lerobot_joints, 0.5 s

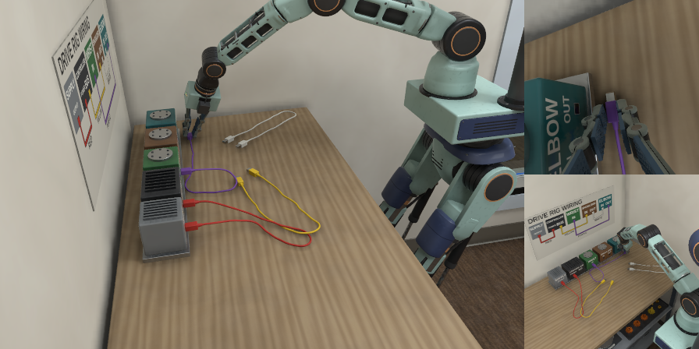R joints 9 66 -12 62 -15 30 86, 733 -275 29, 30 -38 -87, -95 -12 -28, 17. Torso joints 383. Base. Camera 736 1088 649, -14 -85 -51, -98 19 -3
{"j1.pos": 9.2, "j2.pos": 65.6, "j3.pos": -11.8, "j4.pos": 62.2, "j5.pos": -14.9, "j6.pos": 30.4, "j7.pos": 85.6, "grip.pos": 12, "t1.pos": 382.6, "forward.pos": 0.0, "left.pos": 0.0, "turn_left.pos": 0.0}

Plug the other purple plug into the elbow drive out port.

{"j1.pos": 9.2, "j2.pos": 63.9, "j3.pos": -11.7, "j4.pos": 63.1, "j5.pos": -14.8, "j6.pos": 31.2, "j7.pos": 85.1, "grip.pos": 0, "t1.pos": 382.6, "forward.pos": 0.0, "left.pos": 0.0, "turn_left.pos": 0.0}
